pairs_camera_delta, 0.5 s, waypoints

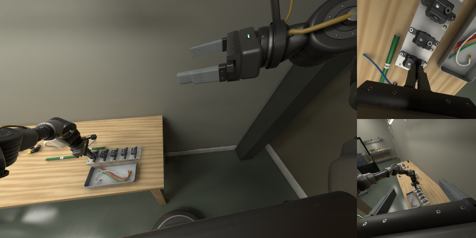R 27 -122 258, -92 0 40, 26 -75 61, 110. L -568 229 765, 0 69 73, 33 69 -65, 7. Base. Head -9 47. Camera 1630, 0 -69 -73

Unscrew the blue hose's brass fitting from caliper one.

R: position x=+0 y=+0 z=+0 | L: position x=+0 y=+0 z=+0 rotation rx=+0.0 ry=-48.3 rz=-51.1 grip=-7 | base forward=+0 left=+0 turn_left=+0.0
